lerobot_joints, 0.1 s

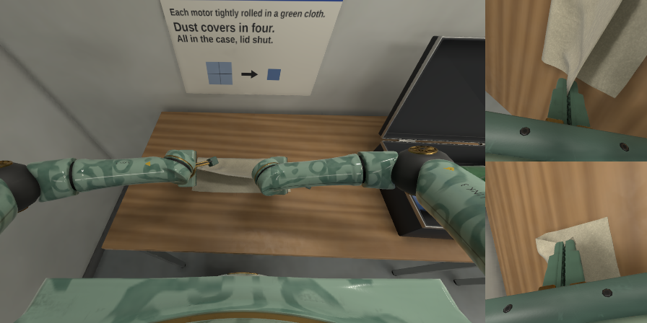R joints 66 23 -103 101 65 -118 45, 458 -146 75, 51 -38 -77, -83 -1 -55, 2. L joints 62 39 -95 106 48 -84 19, 484 177 71, 54 6 -84, -84 -1 -54, 2. Torso joints 401. Base. Head 0 54. Camera 118 0 628, 58 0 -81, 0 -100 0
{"right_j1.pos": 65.9, "right_j2.pos": 22.8, "right_j3.pos": -102.9, "right_j4.pos": 100.8, "right_j5.pos": 65.5, "right_j6.pos": -118.2, "right_j7.pos": 45.3, "right_grip.pos": 2, "left_j1.pos": 62.1, "left_j2.pos": 39.3, "left_j3.pos": -94.7, "left_j4.pos": 106.1, "left_j5.pos": 47.9, "left_j6.pos": -83.8, "left_j7.pos": 19.0, "left_grip.pos": 2, "t1.pos": 400.9, "forward.pos": 0.0, "left.pos": 0.0, "turn_left.pos": 0.0, "pan.pos": 0.1, "tilt.pos": 54.4}

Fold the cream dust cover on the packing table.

{"right_j1.pos": 63.5, "right_j2.pos": 22.7, "right_j3.pos": -104.8, "right_j4.pos": 102.0, "right_j5.pos": 61.4, "right_j6.pos": -119.9, "right_j7.pos": 49.9, "right_grip.pos": 0, "left_j1.pos": 59.2, "left_j2.pos": 39.9, "left_j3.pos": -95.5, "left_j4.pos": 107.7, "left_j5.pos": 41.2, "left_j6.pos": -84.1, "left_j7.pos": 22.8, "left_grip.pos": 0, "t1.pos": 400.8, "forward.pos": 0.0, "left.pos": 0.0, "turn_left.pos": 0.0, "pan.pos": 0.1, "tilt.pos": 54.3}
